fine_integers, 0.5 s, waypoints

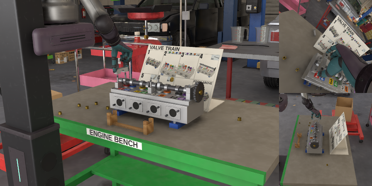R 462 59 196, 0 0 -100, 100 -1 0, 52, tips 15 1 124, 15 91 125, 7 45 63, -10 42 56, -22 42 51. Base. Camera -714 -904 499, 78 57 -27, 58 -81 -3
46234,5947,19645,22291,22119,-68,5198,1523,91,12447,1499,9092,12544,652,4486,6280,-1000,4200,5620,-2191,4178,5065,0,0,0

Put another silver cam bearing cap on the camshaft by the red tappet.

46292,5878,17930,22382,22052,-23,3689,1423,1291,12547,1612,8033,12657,652,4437,6344,-1000,4300,5520,-2154,4181,5050,-14,4,1
